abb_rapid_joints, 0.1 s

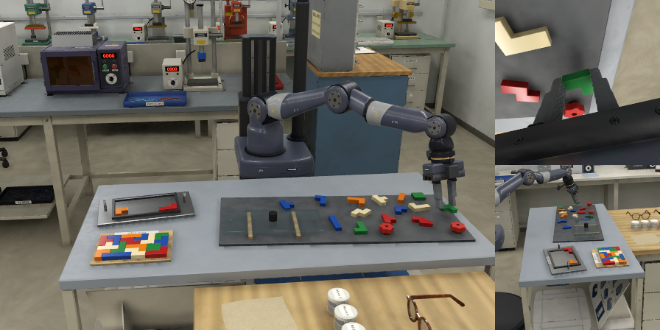R joints -39 78 11 -8 75 -154, 661 448 48, 29 7 -95, -24 97 0, 35. Torso joints 424. Base. Camera 1923 -259 716, -92 9 -38, 10 99 0
MoveAbsJ [-38.8,77.8,11.0,-7.6,75.1,-154.2], vmax, fine, tool0;
g_MoveTo 34.6;
Set_torso [424.0];
Set_base [0.0,0.0,0.0];

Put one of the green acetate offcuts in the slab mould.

MoveAbsJ [-38.7,75.9,11.0,-8.0,77.3,-152.8], vmax, fine, tool0;
g_MoveTo 29.7;
Set_base [-0.1,0.2,0.0];
